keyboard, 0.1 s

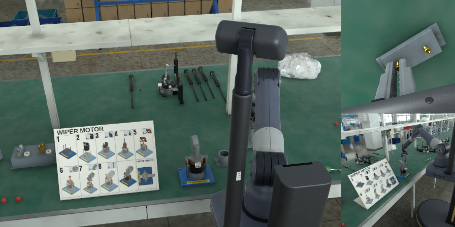R 384 1156 1623, 0 100 1, -99 0 14, 8. Base. Camera 1200, -1 53 85, 100 2 0

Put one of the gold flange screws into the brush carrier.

> d1 r9 x8
